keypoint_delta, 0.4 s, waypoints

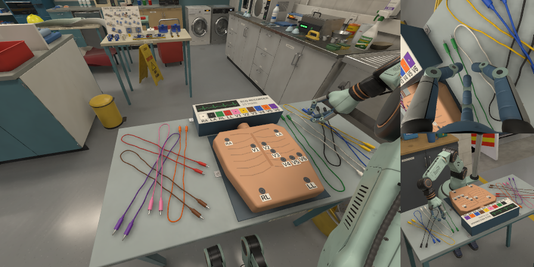R 493 408 505, -27 90 34, 56 44 -70, 20, tips 0 -18 147, 15 9 146, -15 9 146. Base. Head -13 46. Camera 484, 0 72 70, 100 0 0

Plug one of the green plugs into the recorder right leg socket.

R478522479520465558499480556t500500500i500500500m500500500 B500500500 E500500
